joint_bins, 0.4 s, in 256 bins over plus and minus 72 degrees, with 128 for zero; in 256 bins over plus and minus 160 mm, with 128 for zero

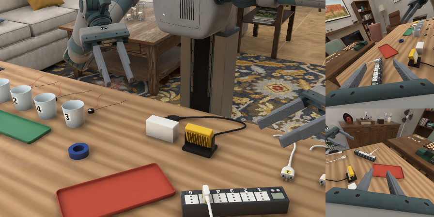R joints 54 2 -41 105 -135 82 9, 650 172 226, 41 71 -57, 86 -52 -3, 49. L joints 60 95 -81 93 -5 39 -111, 567 568 166, 73 -59 -36, -67 -72 -19, 100. Torso joints 638. Camera 1270 784 605, -70 -53 -48, -60 80 -1

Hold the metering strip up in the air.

138 114 118 111 119 135 141 76 137 103 134 104 77 149 175 193 128
